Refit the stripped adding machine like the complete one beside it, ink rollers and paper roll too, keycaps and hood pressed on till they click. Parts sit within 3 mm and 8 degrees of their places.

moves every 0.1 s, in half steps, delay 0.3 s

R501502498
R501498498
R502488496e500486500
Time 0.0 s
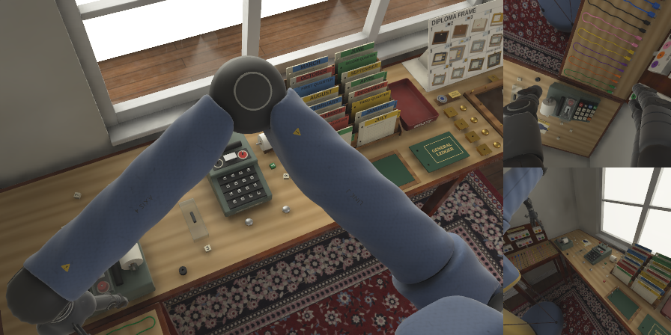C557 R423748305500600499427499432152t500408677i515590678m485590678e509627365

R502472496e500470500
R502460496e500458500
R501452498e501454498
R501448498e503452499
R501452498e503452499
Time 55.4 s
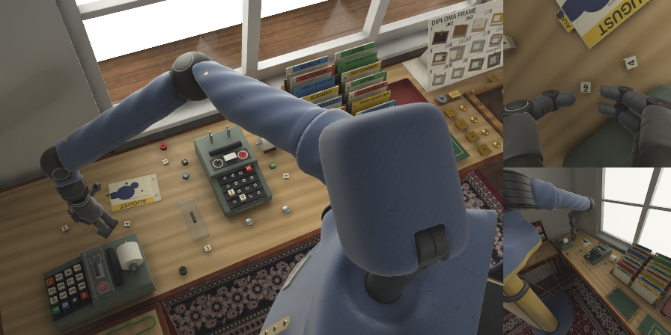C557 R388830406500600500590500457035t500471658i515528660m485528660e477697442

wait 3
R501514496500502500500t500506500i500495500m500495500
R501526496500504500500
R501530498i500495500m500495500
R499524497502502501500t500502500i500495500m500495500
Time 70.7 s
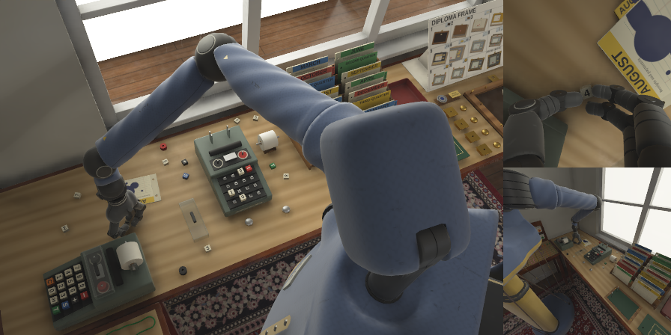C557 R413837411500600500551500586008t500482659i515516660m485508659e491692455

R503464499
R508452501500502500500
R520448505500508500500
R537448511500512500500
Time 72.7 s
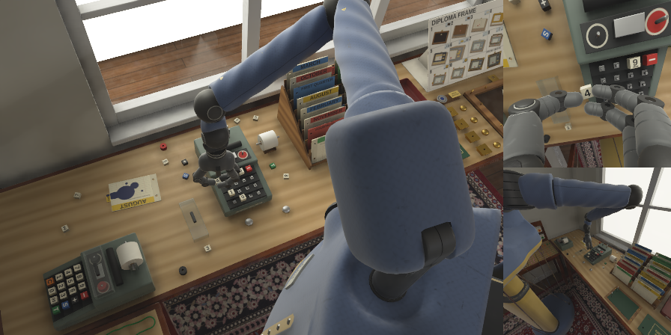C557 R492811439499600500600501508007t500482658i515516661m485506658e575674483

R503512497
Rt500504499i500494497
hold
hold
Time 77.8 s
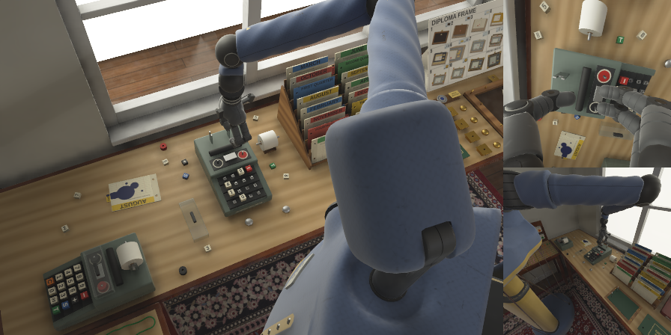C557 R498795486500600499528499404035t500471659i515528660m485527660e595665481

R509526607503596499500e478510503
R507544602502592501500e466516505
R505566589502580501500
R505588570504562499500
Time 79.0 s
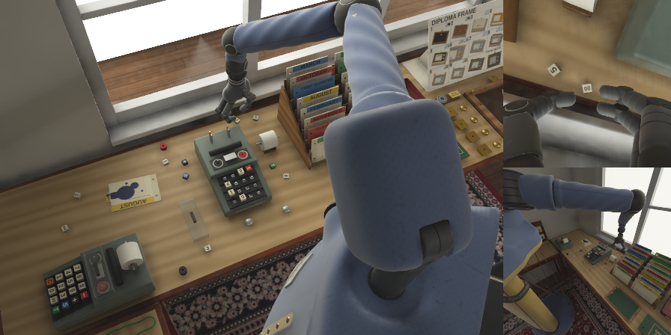C557 R501828526501600499422500437035t500471659i515528660m485527660e578679482

hold
hold
hold
hold
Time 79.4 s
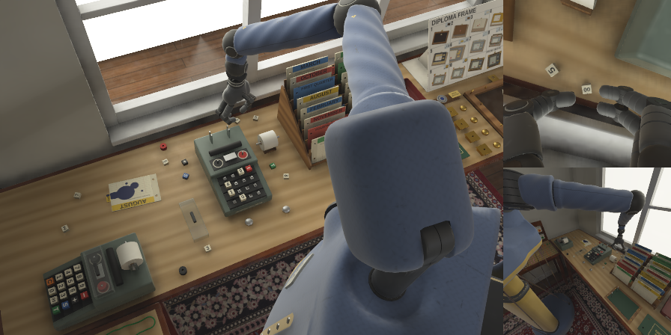C557 R501829526501600499422500437035t500471659i515528660m485527660e578679482

hold
R498516499t500506500i500496500m500496500
R497532503t500507500i500495500m500495500
R497536501i500495500m500495500e473516497
R499528502502500501500i500495500m500495500
R499516497t500502500i500495500m500495500
Rt500502500i500495500m500495500
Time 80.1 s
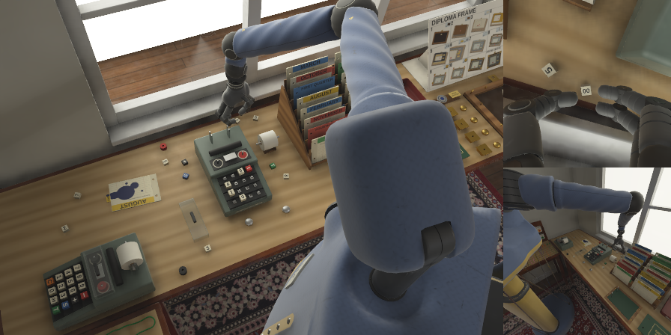C557 R501833526501600499422500437025t500476659i515524660m485524660e575682482

Rt500503500i500495500m500495500
Rt500504500i500495500m500495500
Rt500504500i500495500m500495500
Rt500504500i500495500m500495500
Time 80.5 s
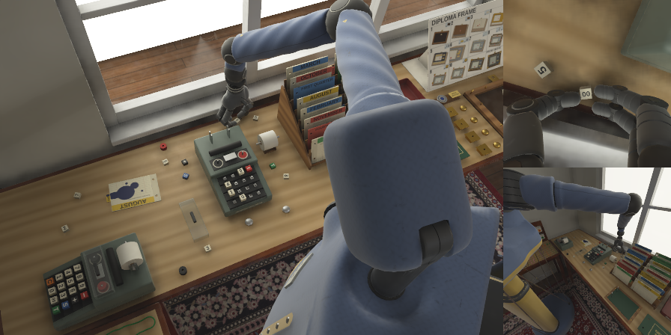C557 R500836526500600500423500437016t500479659i515518660m485517660e574683482

R501500498t500499499i500500499m500495500
Ri500500499m500495500
Rt500501499i500498499m500498500
Rt500504499i500497499m500500499
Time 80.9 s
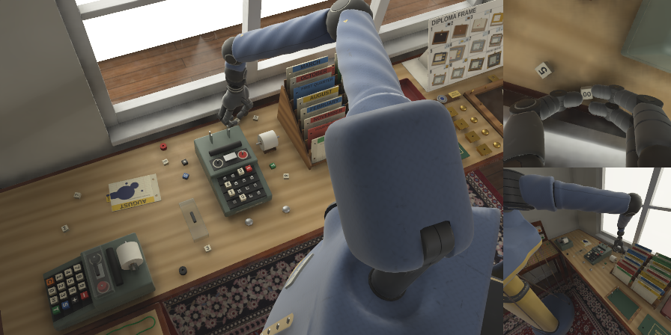C557 R500836526500600500423500437010t500481660i515515661m485512660e574683482

Rt500505498i500496499m500500499
hold
Rt500505498i500495498m500499500
hold
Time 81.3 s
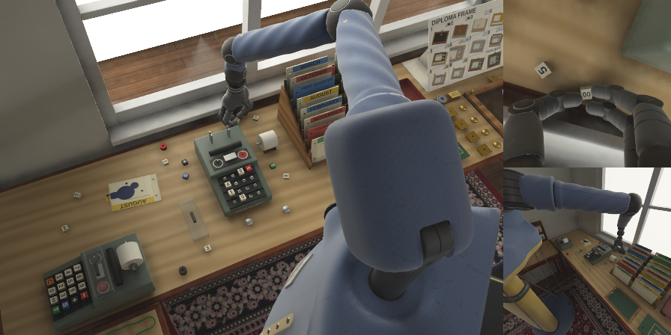C557 R500836526500600500423500437008t500481659i515515661m485509659e574683482

R501498498
R501484498
R501466496
R506438494500496500500
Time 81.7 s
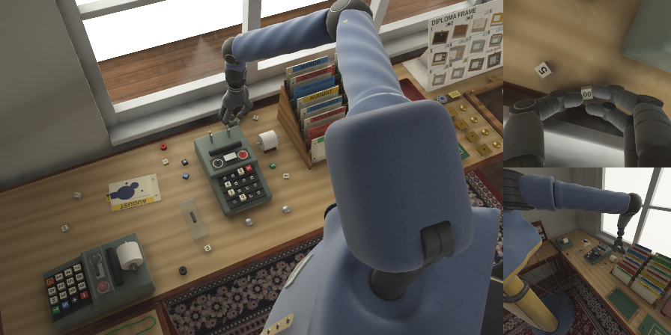C557 R500836526500600500423500437008t500482659i515516661m485508659e574683482

R511418487500490500500
R528410474500476500500
R543412456500460500500
R561426434501442498500
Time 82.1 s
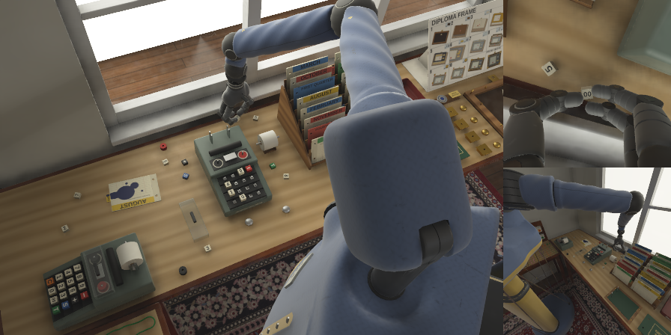C557 R501827526500600500424500435007t500482659i515516661m485508659e581677482

R571442417501426498500
R574460403501412498500
R569472393501404498500
R559484385501400498500
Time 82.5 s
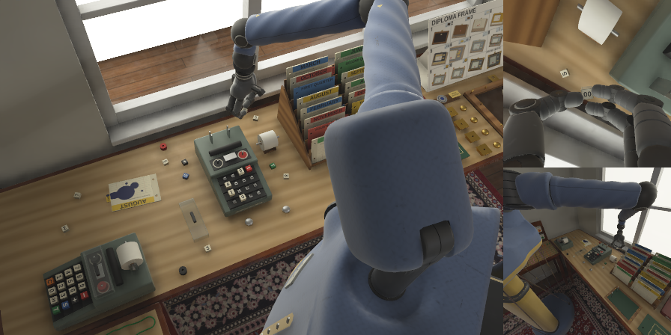C557 R511810515500600502449502414007t500482659i515516661m485508659e601668480

R548492381500400500500i500493497
R533498380500402500500
R521502380500402500500
R507508377499400502500
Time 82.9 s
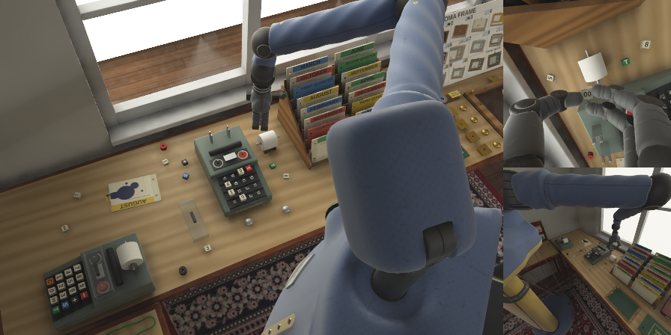C557 R524804493500600504517504402007t500482659i515516661m485508659e618663475

R495512375499400502500
R482516375499402502500
R469518375499406502500e461516516
R462524385499414504500e447514520
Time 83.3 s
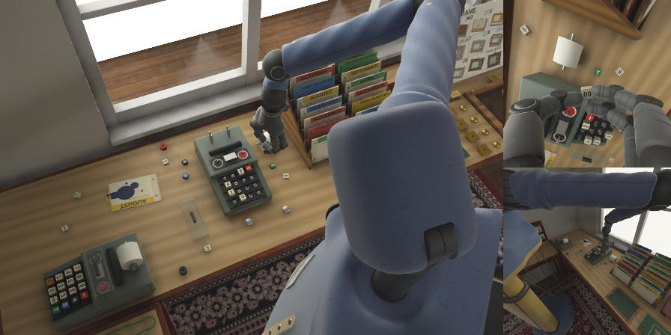C557 R527805465496600503584505446007t500482659i515516661m485508659e621663474

R460528401499426504500e439520517
R469536426499446502500
R478540448499464502500
R487536470497480501500
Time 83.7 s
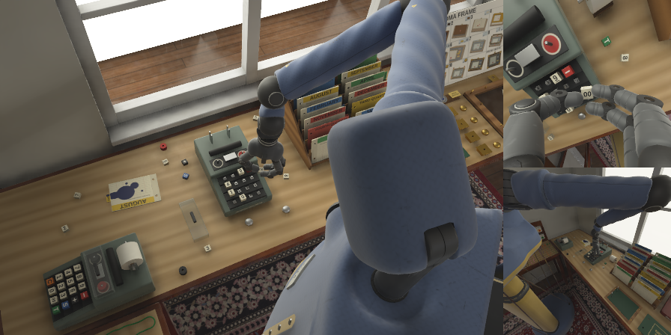C557 R520809443493600501600507500007t500482659i515516661m485508659e609667478

R495528483498490499500
R500516494500496500500
hold
hold
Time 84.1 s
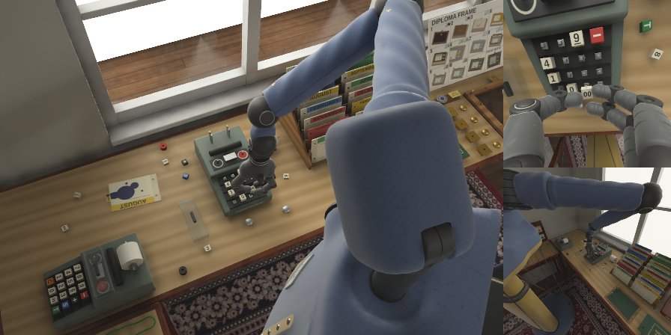C557 R516817434493600498597507524007t500482659i515516661m485508659e600672480

hold
hold
hold
hold
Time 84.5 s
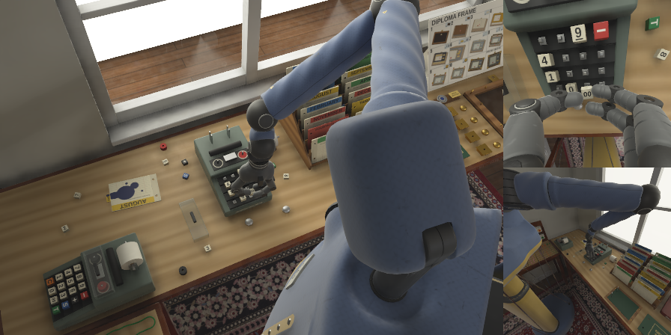C557 R516818433493600498597507525007t500482659i515516661m485508659e599673480

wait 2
R499502497
R499506497
R500510500
R500512500
R501512498
R501512496
R501510498
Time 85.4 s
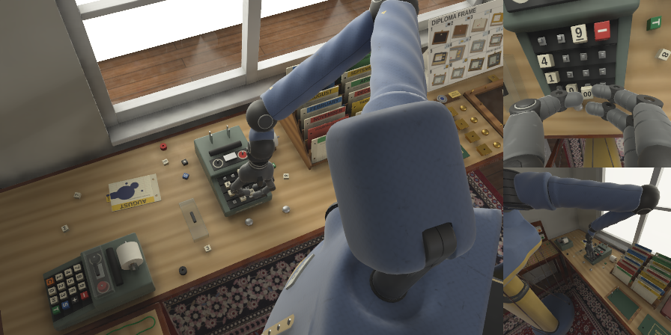C557 R515820434493600498597507525007t500482659i515516661m485508659e599673480

R501508498
R501506498
R501504498
hold
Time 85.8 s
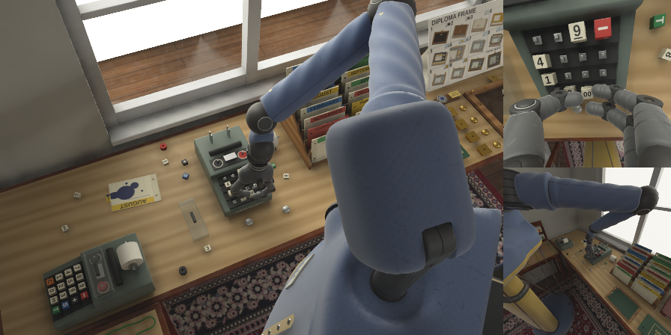C557 R515822434493600498597507525007t500482659i515516661m485508659e598674480

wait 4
Rt500502499i500496498
Rt500501500i500499500
Rt500498500i500502500m500502500
Rt500497500i500503500m500503500
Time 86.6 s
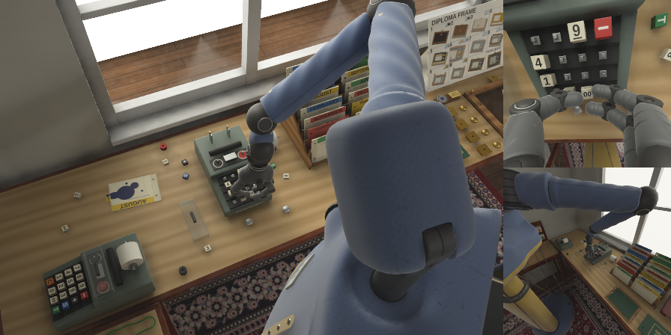C557 R515823434493600498597507525007t500482659i515516661m485508659e598674480

Rt500495500i500505500m500507500
Rt500488499i500512499m500517500
Rt500491500i500510499m500516501
Rt500495499
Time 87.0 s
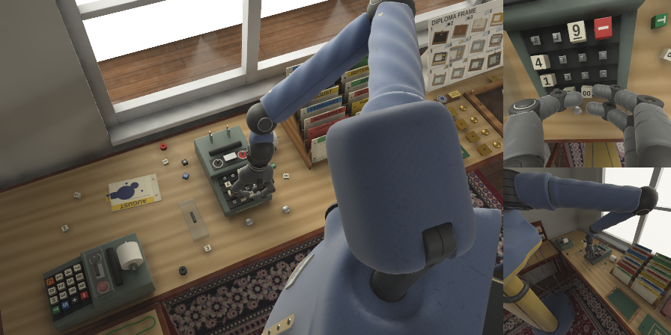C557 R515823434493600498597507525012t500480659i515518661m485510659e598674480

hold
hold
hold
hold
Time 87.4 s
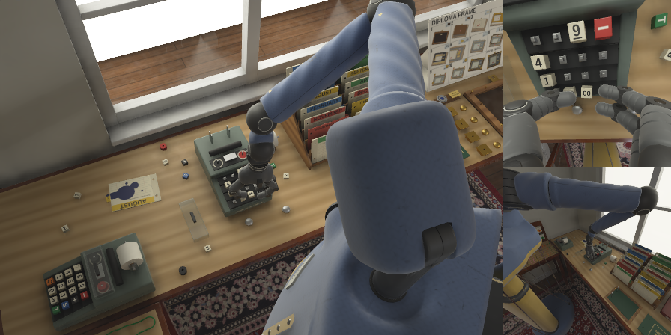C557 R515823434493600498597507525034t500471659i515528660m485526660e598674480

R501496496
R501484498
R501472503
R504460508500502500500
R512456521500506500500
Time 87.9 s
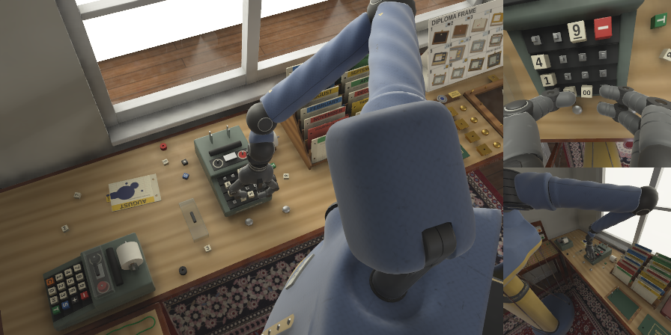C557 R515821434493600498597507525035t500471658i515528660m485527660e598674480

R519460543501508498500
R526466571501512498500
R529472595501518498500
R531480612501520496500
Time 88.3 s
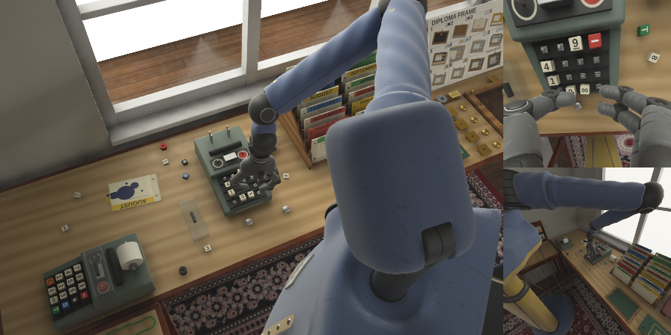C557 R518813439493600499597507521035t500471658i515528660m485527660e606669479

R529486622501522496500
R523492629501524496500
R518498631501524496500
R509506632501522496500
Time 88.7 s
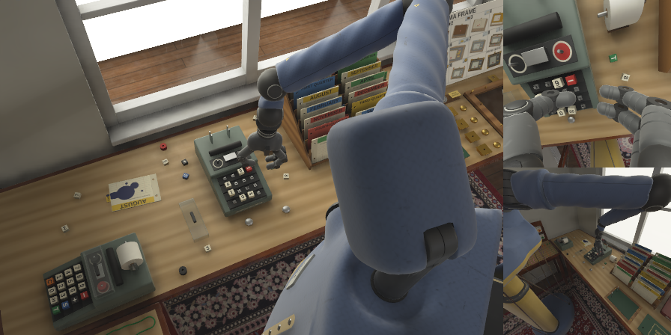C557 R524808462495600499600505507035t500471658i515528660m485527660e618664475

R503512632501522496500
R494520631501524496500e461506516
R486528631503524497500
R479536628503522497500
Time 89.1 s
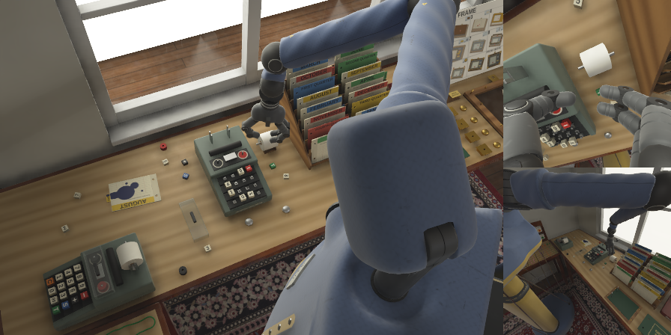C557 R526809491497600499599503490035t500471658i515528660m485527660e618664475

R480550612501520496500
R480560588503516499500
R484566564504512499500
R491560539504508499500e437526510
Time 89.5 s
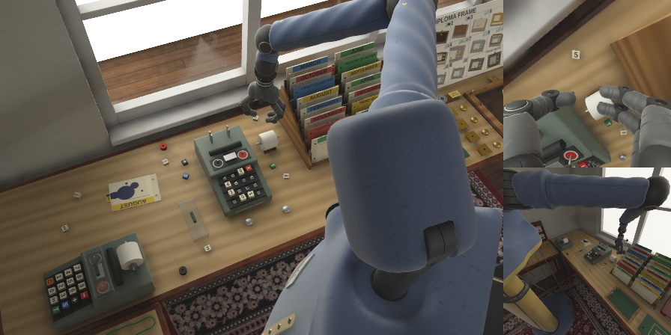C557 R523818520500600498596500472035t500471658i515528660m485527660e603668479

R494546517e453518507
R497528503e473514503
Re489510500
hold
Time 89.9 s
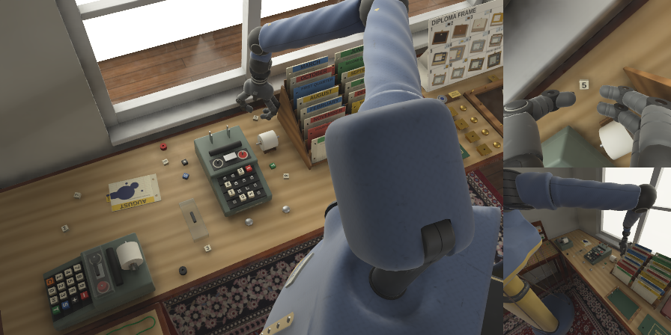C557 R521829528500600500595500468035t500471658i515528660m485527660e591673481

hold
R499500497500500500500
hold
hold
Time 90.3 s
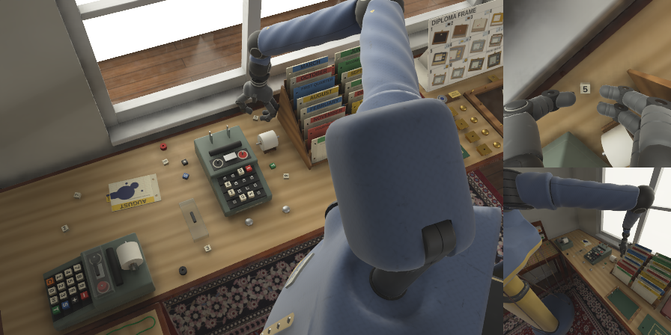C557 R521830528500600500595500468035t500471658i515528660m485527660e591674481

hold
R501512496t500506500i500495499m500496500
R499526496m500495500
R499530496t500505500i500495500m500495500
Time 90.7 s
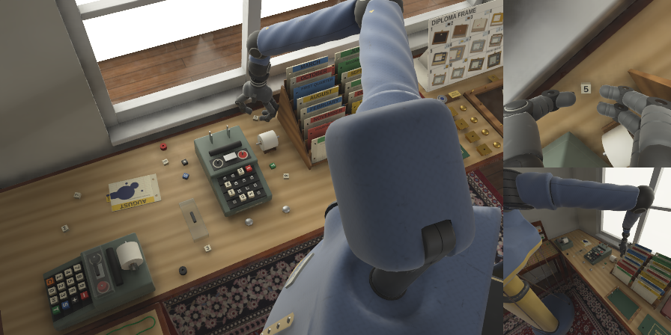C557 R520830528500600500595500468034t500471658i515528660m485527660e590674481

R501524496t500503500i500495500m500495500
R501514496i500495500m500495500
Rt500502500i500495500m500495500
Rt500503500i500495500m500495500
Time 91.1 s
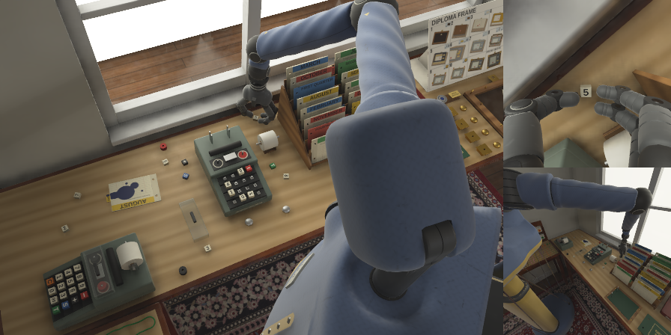C557 R520836528500600500595500468023t500477658i515523660m485522660e588677482

Rt500503500i500495500m500495500
Rt500504500i500495500m500495500
Rt500504500i500495500m500495500
Rt500499500i500499500m500495500
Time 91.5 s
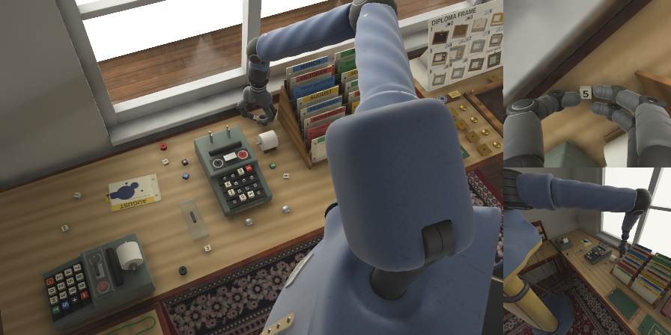C557 R520836528500600500595500468012t500480659i515516660m485515660e587677481

Ri500500499m500495500
Rt500501499i500499499m500500499
Rt500504499i500497499m500500499
Rt500504499m500500499
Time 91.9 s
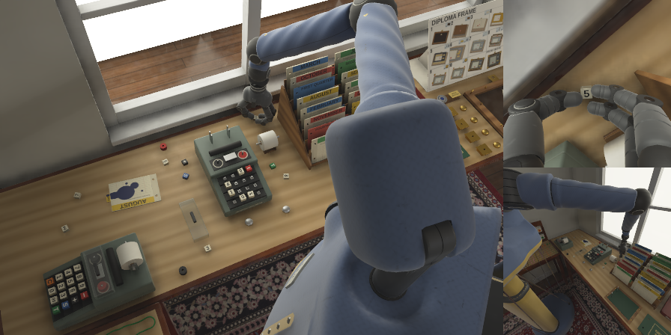C557 R520836528500600500595500468009t500480659i515515660m485510660e587677481

R501500498t500504498i500496498m500499499
Rt500505498i500495498m500498499
hold
R501498498
R501484498
R501466496
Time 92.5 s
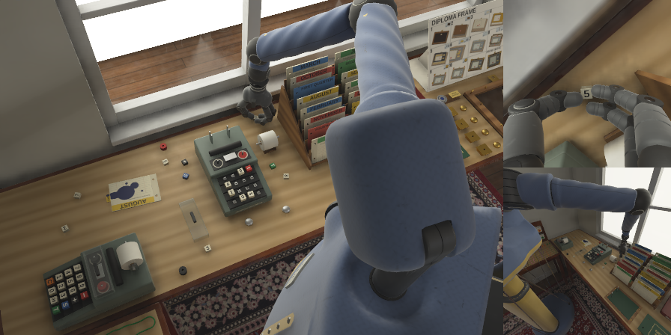C557 R520836528500600500595500468008t500482659i515515660m485509659e587677481

R498440487500498500500
R497418473500496500500
R492404451500490500500
R487400428499486502500
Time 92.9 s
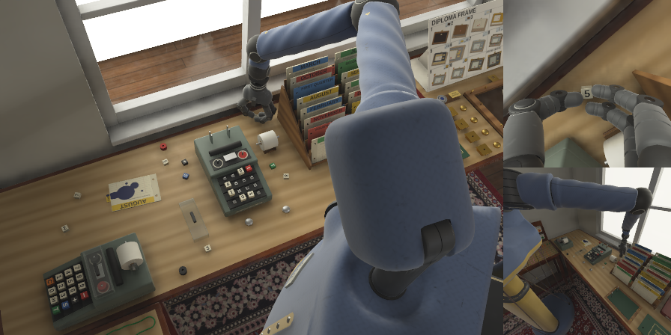C557 R520832528500600500595500468007t500482659i515516661m485508658e591674481

R481406402499480502500
R479418383499476502500
R475438371499474502500
R473456366499472504500
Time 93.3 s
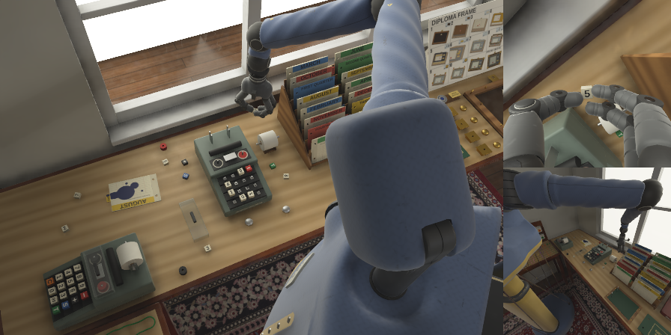C557 R518811516499600501597501476007t500482659i515516661m485508658e604666479

R473476364499472504500
R474492362497472503500
R474508362497472501500e476504509
R475520364497474501500e464506511
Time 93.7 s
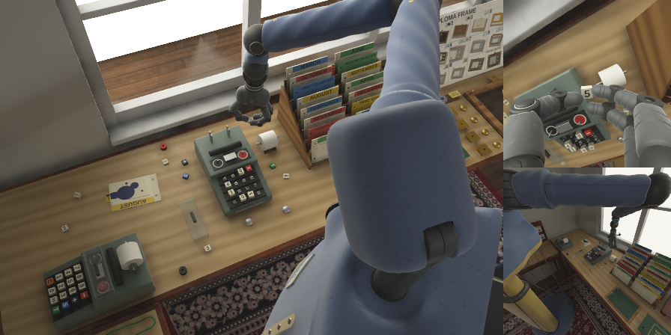C557 R511799486496600501600504497007t500482659i515516661m485508658e610664478

R476528375497476503500
R480538387497478503500
R486548413499482504500
R490554437499488502500
